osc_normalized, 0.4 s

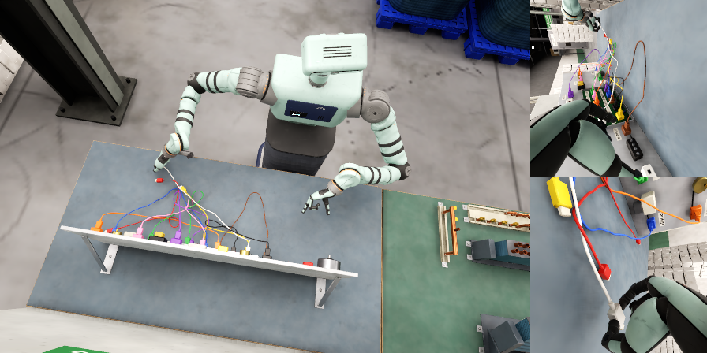R 307 -614 38, -23 -44 -87, 89 -46 0, 6, tips 15 28 90, 16 54 92, 5 38 52. L 449 91 162, 71 6 -71, -9 100 0, 61, tips 13 10 103, 13 -89 104, 5 -37 62. Base. Camera 764 -136 1290, -36 0 -93, -15 99 6

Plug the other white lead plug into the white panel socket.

[-0.026, 0.011, -0.195, 0.001, 0.003, -0.020, 1.00, 0.000, 0.000, 0.000, 0.000, 0.000, 0.000, 0.000, 0.000, 0.000, 0.000, 0.000, 0.000, 0.000, 0.000, 0.000, -0.50, 0.000, 0.000, 0.000, 0.000, 0.000, 0.000, 0.000, 0.000, 0.000, 0.000, 0.000, 0.000]
